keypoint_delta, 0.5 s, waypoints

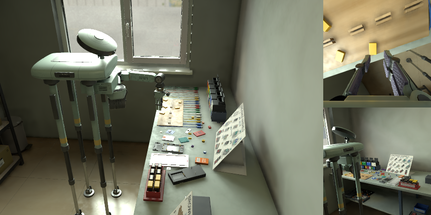R -12 965 1897, 0 100 -1, -43 -1 -90, 35. Base. Camera 1809, 0 46 89, 100 0 0

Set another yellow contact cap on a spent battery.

R501518515500499502500500502 B500500500
